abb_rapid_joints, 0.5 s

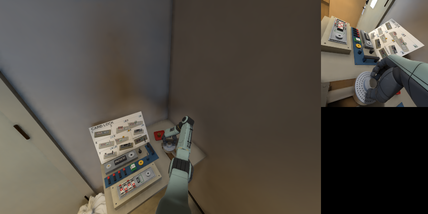R joints 23 47 54 38 -104 -90, 703 -140 970, 0 0 -100, 26 97 0, 38, tips 19 28 149, 31 84 150, 9 85 150, -13 49 80. Torso joints 710. Base. Camera 119 -9 1711, 84 -8 -54, -10 -100 0
MoveAbsJ [23.3,46.7,54.0,37.7,-103.5,-90.3], vmax, fine, tool0;
g_MoveTo 37.7;
Set_thumb [19.1,27.6,148.6];
Set_index [31.2,84.2,150.2];
Set_middle [8.5,84.5,150.0];
Set_ring [-13.4,48.9,79.8];
Set_torso [709.7];
Set_base [0.0,0.0,0.0];

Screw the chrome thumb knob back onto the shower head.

MoveAbsJ [23.4,46.6,54.2,37.7,-103.5,-90.1], vmax, fine, tool0;
g_MoveTo 22.8;
Set_thumb [19.2,32.8,148.6];
Set_index [30.2,74.0,150.3];
Set_middle [8.5,75.1,150.0];
Set_ring [-13.4,49.1,79.1];
